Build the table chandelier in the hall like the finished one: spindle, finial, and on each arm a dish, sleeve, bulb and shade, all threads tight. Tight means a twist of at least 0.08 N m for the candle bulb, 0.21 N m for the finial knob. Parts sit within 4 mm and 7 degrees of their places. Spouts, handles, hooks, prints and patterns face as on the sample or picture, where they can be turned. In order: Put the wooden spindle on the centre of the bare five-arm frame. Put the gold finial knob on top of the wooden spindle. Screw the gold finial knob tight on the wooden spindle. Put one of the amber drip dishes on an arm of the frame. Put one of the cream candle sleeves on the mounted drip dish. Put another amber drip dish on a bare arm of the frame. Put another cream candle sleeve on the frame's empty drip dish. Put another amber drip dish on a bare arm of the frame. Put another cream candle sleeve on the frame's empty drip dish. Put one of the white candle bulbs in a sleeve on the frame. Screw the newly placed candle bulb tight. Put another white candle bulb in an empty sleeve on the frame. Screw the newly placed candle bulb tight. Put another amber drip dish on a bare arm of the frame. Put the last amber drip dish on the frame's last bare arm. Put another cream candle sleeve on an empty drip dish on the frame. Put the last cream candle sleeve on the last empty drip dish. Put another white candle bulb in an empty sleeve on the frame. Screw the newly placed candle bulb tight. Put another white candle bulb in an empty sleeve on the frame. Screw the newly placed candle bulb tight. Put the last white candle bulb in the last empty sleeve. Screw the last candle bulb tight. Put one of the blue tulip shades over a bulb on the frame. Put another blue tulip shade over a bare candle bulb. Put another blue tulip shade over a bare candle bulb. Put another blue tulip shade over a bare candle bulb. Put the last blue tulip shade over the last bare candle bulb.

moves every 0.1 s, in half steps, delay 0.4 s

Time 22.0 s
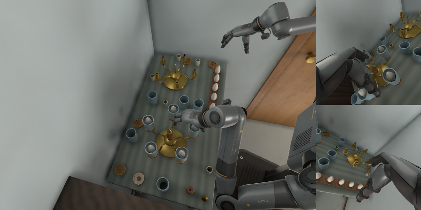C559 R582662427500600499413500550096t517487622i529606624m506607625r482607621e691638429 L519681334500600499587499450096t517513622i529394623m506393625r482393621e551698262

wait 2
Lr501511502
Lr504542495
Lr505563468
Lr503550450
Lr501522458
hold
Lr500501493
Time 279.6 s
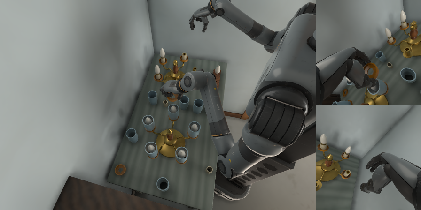C559 R544669481500600500416500555051t517513623i527580624m506580625r487541567e635662433 L505688383499600500586500449051t516487623i527419624m506419624r487458557e550675294

L563528611502512499500e432458589
L561528609502512499500e474466595
L561526609501512498500e511474597
L565526610501514498500t500481497e518468597
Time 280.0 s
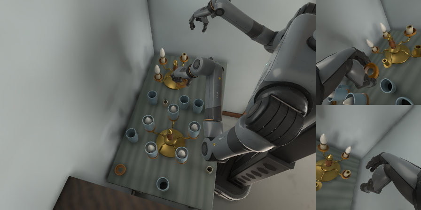C559 R543669481500600500416500555051t517513623i527580624m506580625r487541567e635662433 L519694408500600499581500441051t518487623i527419624m506419624r486457556e533670309

L556530594501512498500e502456585
L539538568501508498500e489456564
L519538538e488468539
L506530515e492484517
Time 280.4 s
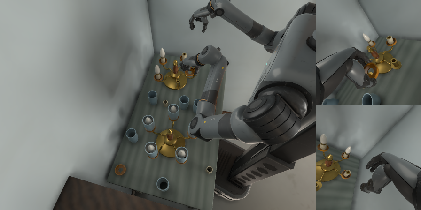C559 R543669481500600500416500555051t517513623i527580624m506580625r487541567e635663433 L532700432499600499575500434051t518487623i527419624m506419624r486457556e532663331

L503520503e492490507
L502512501e490492503
Le492494502
L500502500
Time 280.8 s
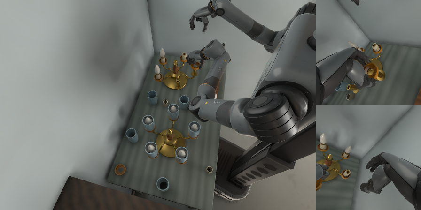C559 R543669481500600500416500555051t517513623i527580624m506580625r487541567e635663433 L539709445500600499572500430051t517487623i527419624m506419624r486457556e530655341

hold
hold
hold
L498504501501502502500
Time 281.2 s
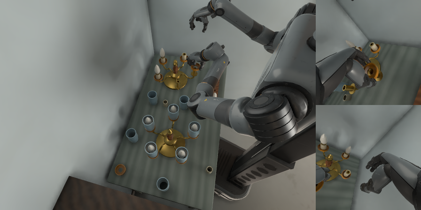C559 R543669481500600500416500555051t517513623i527580624m506580625r487541567e635663433 L540710445500600500572500430051t517487623i527419624m506419624r486457556e529654342

L494508502501502504500e491490505
L496510501e489486505
L498512501e491490505
L500512500e493492506
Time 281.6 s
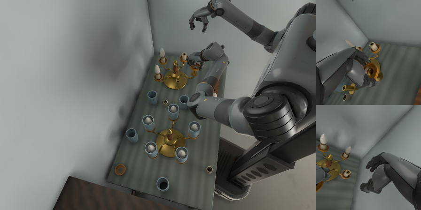C559 R543669481500600500416500555051t517513623i527580624m506580625r487541567e635663433 L539711445500600500571500430051t517487623i527419624m506419624r486457556e529654342

L500510500e493492506
L502510499e493492504
L500508500e493492504
L498504501e497494503
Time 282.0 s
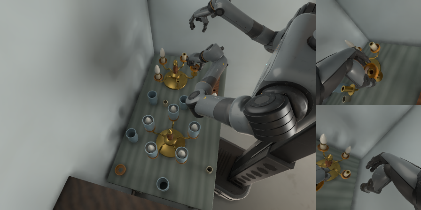C559 R543669481500600500416500555051t517513623i527580624m506580625r487541567e635663433 L539713446498600500571501430051t517487623i527419624m506419624r486457556e527652343

L499502498e498498501
hold
hold
L500520500e502494506
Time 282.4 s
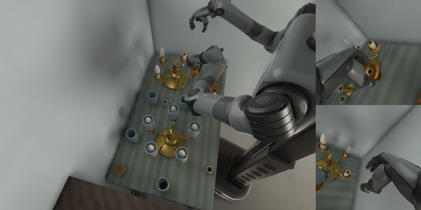C559 R543669481500600500416500555051t517513623i527580624m506580625r487541567e635663433 L539715446498600500571501430051t517487623i527419624m506419624r486457556e526650344

L500540500e501490512
L500542500t502481497e502488514
L502534499e502488514
L502522499e500488513
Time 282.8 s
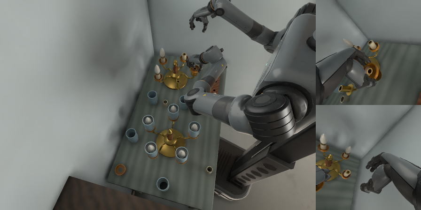C559 R543669481500600500416500555051t517513623i527580624m506580625r487541567e635663433 L539715446499600500571501430051t517487623i527419624m506419624r486457556e526650345

L499514498e498492509
Le499496504
hold
hold
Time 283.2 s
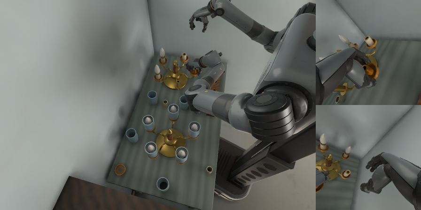C559 R543669481500600500416500555051t517513623i527580624m506580625r487541567e635663433 L539724446498600500571501430051t517487623i527419624m506419624r486457556e526647348

L500500500t502486499i500507500m500508499
L500498500t501495500i500502500m500503500
L500490500t500501500i500499500m500499500
L500478500t500501500i500499500m500499500
L499456498t500501500i500498500m500498500e471476502
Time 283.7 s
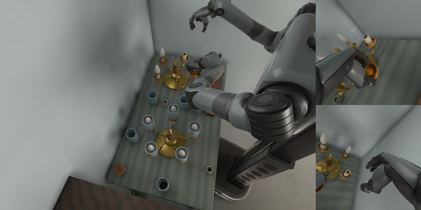C559 R543669481500600500416500555051t517513623i527580624m506580625r487541567e635663433 L539725446499600500571501430052t517487623i527419625m506418625r486457556e526646348

L493436492500498500500t500502500i500498500m500498500e460468499
L480436475500496500500t500506500i500495500m500495500r500501502e450476479
L463444452500492500500t500510500i501490500m500490500r500501505e443484460
L441456427500488500500i501492500m500492500r500501505e434488438
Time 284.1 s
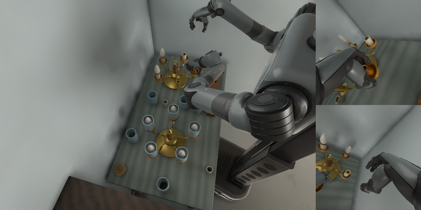C559 R543669481500600500416500555051t517513623i527580624m506580625r487541567e635663433 L539718445498600501571502430056t517489623i527417625m506416625r486457556e523644348

L428464409500486500500r500501505e428486419
L421468400500484500500r500501505e433486407
L420468398498484499500r500501505e442484402
L420470398498484499500e450478400
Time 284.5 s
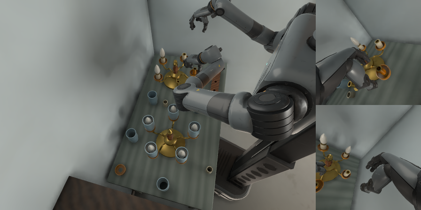C559 R544669481500600500416500555051t517513623i527580624m506580625r487541567e635663433 L529706433498600501576502435074t517499624i528408625m506407625r487458561e510640339

L418468399498484501500e458472398
L418470399498484501500e465468395
L420470398498484499500e475464393
L420470398498484499500e484458394
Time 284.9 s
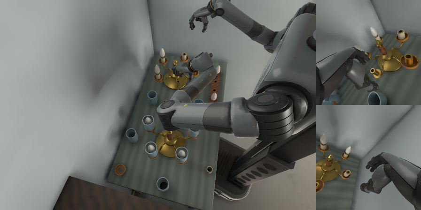C559 R543669481500600500416500555051t517513623i527580624m506580625r487541567e635662433 L514700414499600501582502443076t517500623i528407625m506407625r487460566e497636318

L420470398500484500500e493450396
L420476398500484500500e503450395
L418482399498484501500e511448401
L420492396498484499500e519448409
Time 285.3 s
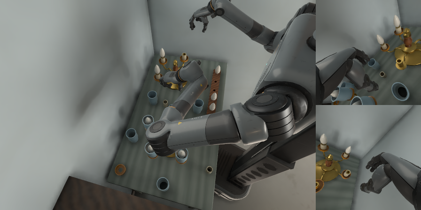C559 R543669481500600500416500555051t517513623i527580624m506580625r487541567e635663433 L494692389499600500589501455076t517500623i528407625m506407625r487460567e491628294

L420498398499484498500e526448417
L418504399500482500500e529452429
L418508399500482500500e532454437
L421526400500484500500e529464450
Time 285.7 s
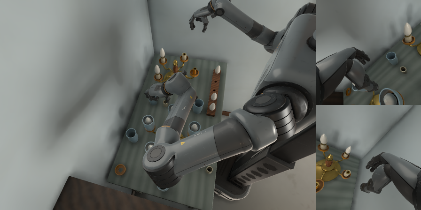C559 R543669481500600500416500555051t517513623i527580624m506580625r487541567e635663433 L479689369499600500594501465076t517500623i528407625m506407625r487460567e494616272

L425544405500486500500
L428560411500486500500
L432570416500486500500
L434578417498486501500
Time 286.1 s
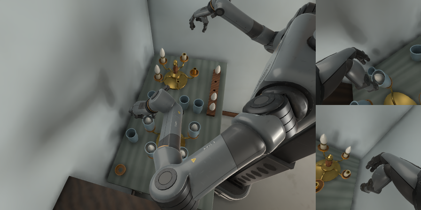C559 R544669481500600500416500555051t517513623i527580624m506580625r487541567e635662433 L460693343500600500598500478076t517500623i528407625m506407625r487460567e500606258

L437582420500486500500
L440586422500488500500e498538509
L440588424501488502500e498544513
L441588427501488502500e501554516
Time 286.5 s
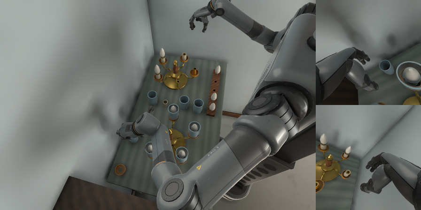C559 R543669481500600500416500555051t517513623i527580624m506580625r487541567e635663433 L445708324500600500599500489076t517500623i528407625m506407625r487460567e503609254

L444588429500488500500e500562523
L454578443500490500500e502560527
L467566459501492502500e503554526
L481544478
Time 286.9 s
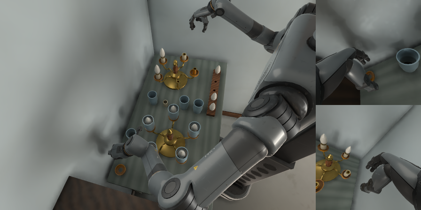C559 R543669481500600500416500555051t517513623i527580624m506580625r487541567e635663433 L433726309501600500600499496076t517500623i528407625m506407625r487460567e503619257

L493528490
L497514497
L498508501
hold
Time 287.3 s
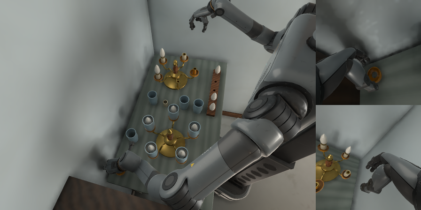C559 R543669481500600500416500555051t517513623i527580624m506580625r487541567e635663433 L426741299501600500600499502076t517500623i528407625m506407625r487460567e504630262

hold
hold
L504514499t500497500i500503500m500503500
L506530500t500496500i500502500m500501500
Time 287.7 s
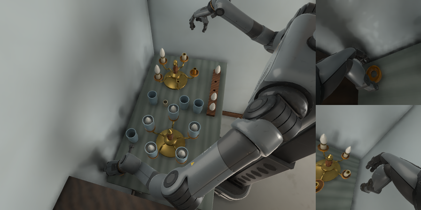C559 R543669481500600500416500555051t517513623i527580624m506580625r487541567e635663433 L425742299500600500600500502076t517500623i528407625m506407625r487460567e504632264

L504528501t500490501i500505501m500504500r500500498
L501516502t500498500i500501500m500501500r500501500
Lt500501500m500502500r500500501
L500502500r500500501
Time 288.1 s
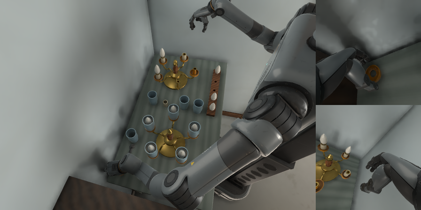C559 R543669481500600500416500555051t517513623i527580624m506580625r487541567e635663433 L426746299500600500600500502072t517497623i528409625m506408625r487460567e505635265

hold
hold
Lt500498500i500503500m500503500
Lt500492500i499508500m500508500
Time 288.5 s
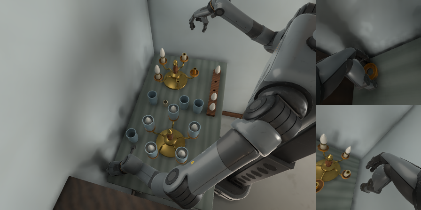C559 R543669481500600500416500555051t517513623i527580624m506580625r487541567e635663433 L426748299500600500600500502068t517495624i527410625m506411625r487460567e505637266

Lt500489500i499512500m500512500
Lt500489500i499511500m500511500
Lt500501500i500500499m500501500
Lt500494500i500501500m500501499r500500499
Lt501486499i500504500m500505499r500500497
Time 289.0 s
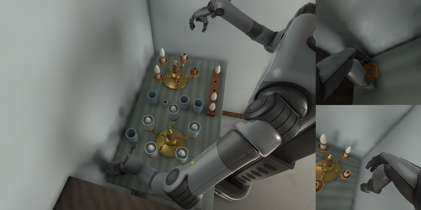C559 R543669481500600500416500555051t517513623i527580624m506580625r487541567e635663433 L426748299500600500600500502055t517489624i527418625m506418625r487460567e505637266

Lt501480498i499508500m500508498
L500496500t501482498i499509499m500509498r500500497
L504474505t501481498i499511499m500511498r500500497
L508448512500504500500t501481497r500500497
L522426533500510500500r500500497
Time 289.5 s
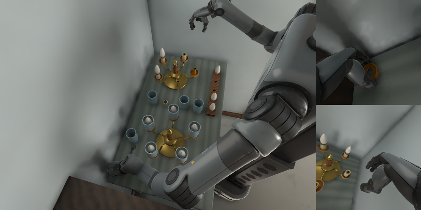C559 R543669481500600500416500555051t517513623i527580624m506580625r487541567e635663433 L426748299500600500600500502052t517487624i527419625m506419625r487460564e505637266

L538412553500518500500r500500497e489424468
L549408567500522500500
L552410572499524498500t502481497r500499498
L555412574499526498500
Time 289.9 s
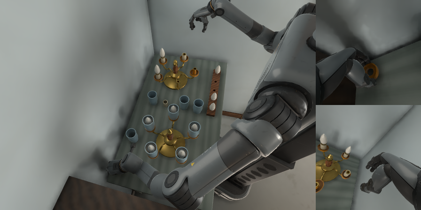C559 R543669481500600500416500555051t517513623i527580624m506580625r487541567e635663433 L428738303500600500600500499051t516488624i527420625m506420625r487460561e504629261

L553412574500526500500
L553410574500526500500r500499499
L553410574499524498500
L553412574499524498500
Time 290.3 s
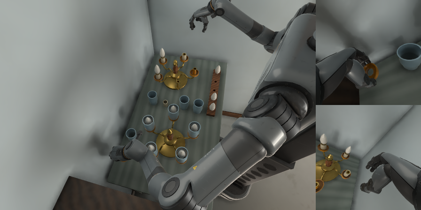C559 R543669481500600500416500555051t517513623i527580624m506580625r487541567e635663433 L438720316500600500599500483051t517488624i527420625m506420625r487459558e503614255

L553416576500526500500
L557430581500528500500e491474511
L562450586499530498500e482488524
L567474595501532498500
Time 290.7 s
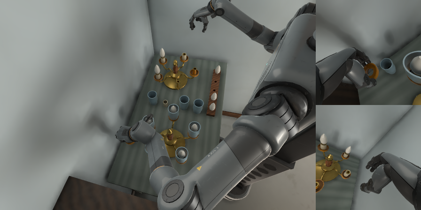C559 R543669481500600500416500555051t517513623i527580624m506580625r487541567e635663433 L451698334500600500593500463051t517488624i527420625m506420625r487458557e504604254

L571496600500532500500
L571510602500534500500
L571518602502534499500e467544566
L571526600502534499500e469542573
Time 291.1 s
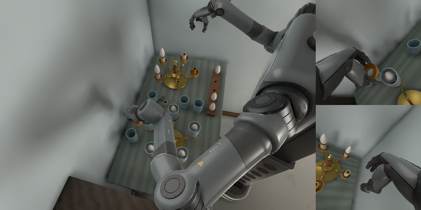C559 R543669481500600500416500555051t517513623i527580624m506580625r487541567e635663433 L462687351500600500584500446051t517488624i527420625m506420625r487458557e500602258

L573526602500534500500
L573528600500532500500
L570528598502532499500
L573528600502534499500e491534592
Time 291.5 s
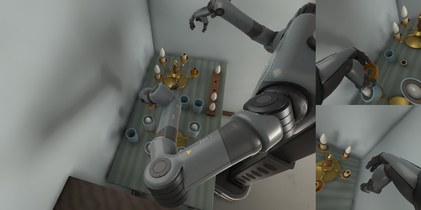C559 R543669481500600500416500555051t517513623i527580624m506580625r487541567e635662433 L478690374500600500567500426051t517488624i527420625m506420625r487458557e493611272

L572528598502534499500e496526601
L570528598502532499500
L564530592500530500500
L549534567500522500500
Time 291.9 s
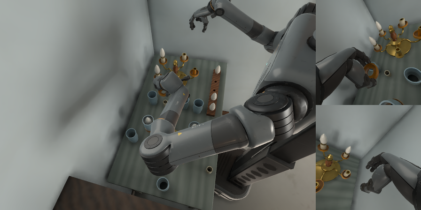C559 R543669481500600500416500555051t517513623i527580624m506580625r487541567e635662433 L493697396500600500547499411051t517488624i527420625m506420625r487458557e489621292

L531538541502514499500
L514534519
L504524505502502499500
L500514500
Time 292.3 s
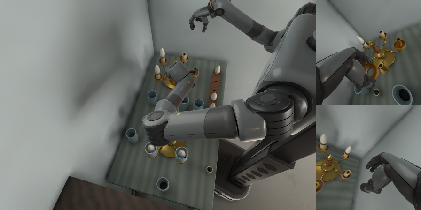C559 R543669481500600500416500555051t517513623i527580624m506580625r487541567e635663433 L508703417500600499524499403051t517488624i527420625m506420625r487458557e491626312

L500508500
hold
hold
hold
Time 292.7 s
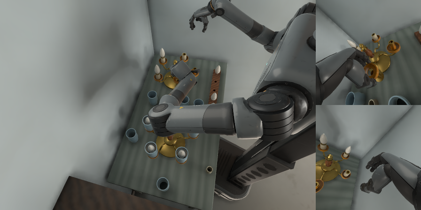C559 R543669481500600500416500555051t517513623i527580624m506580625r487541567e635663433 L511710421501600500519500402051t517488624i527420625m506420625r487458557e493630315

hold
hold
L500502500
L502504501502500499500
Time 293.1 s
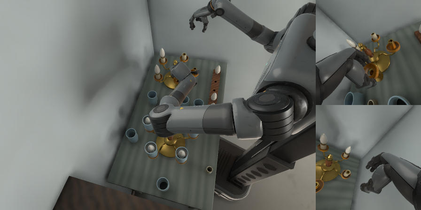C559 R543669481500600500416500555051t517513623i527580624m506580625r487541567e635663433 L511711421501600500520500402051t517488624i527420625m506420625r487458557e494631315

L502512501
L500518500
L499516498
L499510498
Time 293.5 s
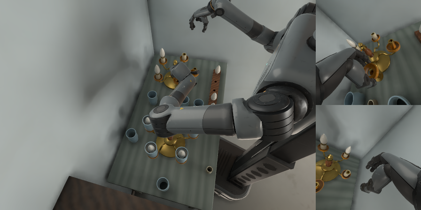C559 R543669481500600500416500555051t517513623i527580624m506580625r487541567e635663433 L511711421501600501519501402051t517488624i527420625m506420625r487458557e494631315

L500504500
hold
hold
L500520500e506508505
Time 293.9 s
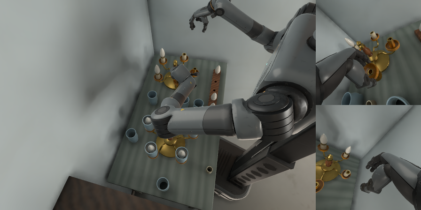C559 R543669481500600500416500555051t517513623i527580624m506580625r487541567e635663433 L511714421501600501519501402051t517488624i527420625m506420625r487458557e495634315

L500538500e512520507
L500540500e514524504
L500534500e511520503
L500522500e509514504
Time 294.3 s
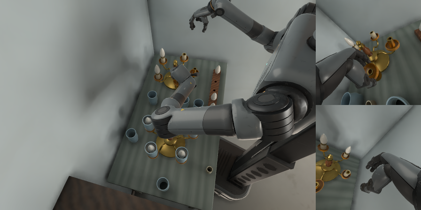C559 R543669481500600500416500555051t517513623i527580624m506580625r487541567e635663433 L511716421501600501519501402051t517488624i527420625m506420625r487458557e495634316

L500512500e506508500
L500506500e502504499
hold
hold
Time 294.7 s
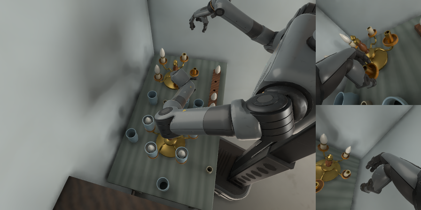C559 R543669481500600500416500555051t517513623i527580624m506580625r487541567e635663433 L511724421501600501519500402051t517488624i527420625m506420625r487458557e498638317

hold
hold
Re480514483
Re459526466
Re451528460
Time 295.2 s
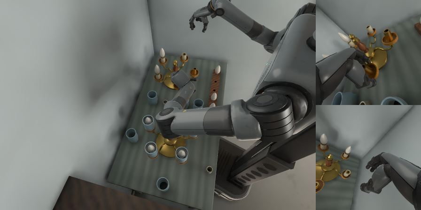C559 R543669481500600500416500555051t517513623i527580624m506580625r487541567e635663433 L511724421501600501519501402051t517488624i527420625m506420625r487458557e498639317

Re449526461 L499500498
Re447522461
Re461514472
hold
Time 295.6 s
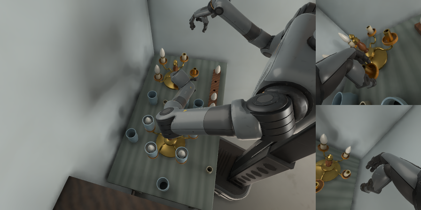C559 R543669481500600500416500555051t517513623i527580624m506580625r487541567e628667427 L511724421501600501519501402051t517488624i527420625m506420625r487458557e498639317

hold
L500496500t501486498i500507499m500508498r500499500
L500494500t500495500i500502500m500503500r500499500
L500488500t500501500i500499500m500499500r500501500
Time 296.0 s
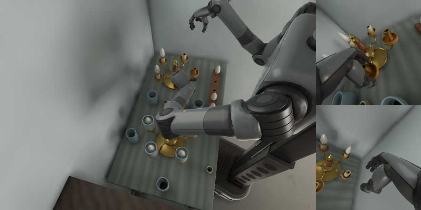C559 R543669481500600500416500555051t517513623i527580624m506580625r487541567e620670421 L511724421501600501519501402051t517488624i527420625m506420625r487458557e498639317

L500480500t500501500i500499500r500501500
L498458499t500501500i500498500m500498500
L492438494t500502500i500498500m500498500
L470422484500502500500t500505500i501495500m500494500r500500502e466438477
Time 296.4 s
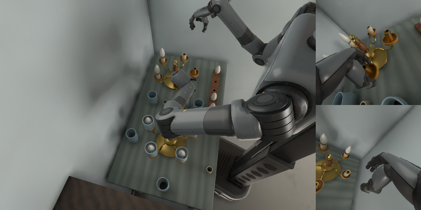C559 R543669481500600500416500555051t517513623i527580624m506580625r487541567e620670421 L511722421501600501519501402054t516490624i527419625m506419625r487458557e498638317

L445418470500504500500t500509500i501490500m500490500r500501505e461420466
L424418460498504501500i501491500m500491500r500501505e463410459
L414420454498504501500r500501506e470406455
L411418453500506500500r500501505
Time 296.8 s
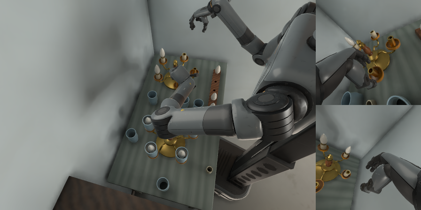C559 R544669481500600500416500555051t517513623i527580624m506580625r487541567e620670421 L506708419500600501519501402062t516493624i527415625m506414625r487458558e493630313

L411420453500506500500
L411420453498504501500r500500502
L411420453498504501500
L409420453498504501500
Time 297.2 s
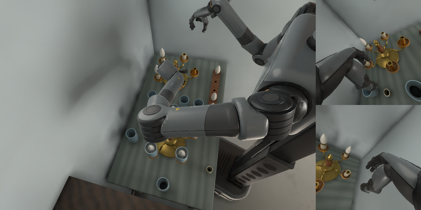C559 R543669481500600500416500555051t517513623i527580624m506580625r487541567e620670421 L490693410500600501516501401076t516499624i528407625m506407625r487460565e486610303

L410422455498504501500
L426434461498504499500
L444448471498504499500
L463466481
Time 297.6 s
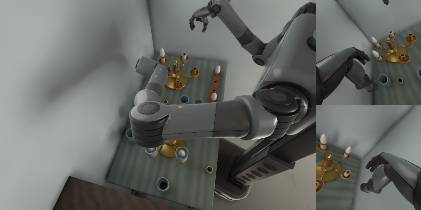C559 R544669481500600500416500555051t517513623i527580624m506580625r487541567e620670421 L468673398500600501512501401076t516500624i528407625m506407625r487460567e487591294

L480482489
L490492495
L493494498
hold
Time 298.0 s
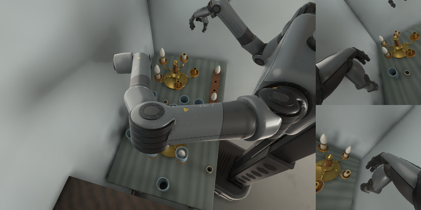C559 R543669481500600500416500555051t517513623i527580624m506580625r487541567e620670421 L457663392500600500510500400076t516500624i528407625m506407625r487460567e488586290

L499500498
hold
hold
B499500501
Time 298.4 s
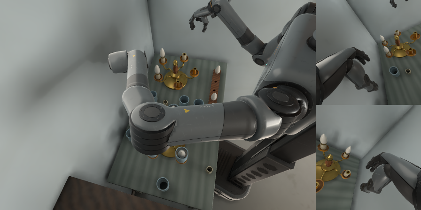C559 R543669481500600500416500555051t517513623i527580624m506580625r487541567e620670421 L456662392500600500510500400076t516500624i528407625m506407625r487460567e488586289

B495500511
B489500526
R501498496 B485499539
R502494491 L504496491 B486499537
L502496491 B492500520
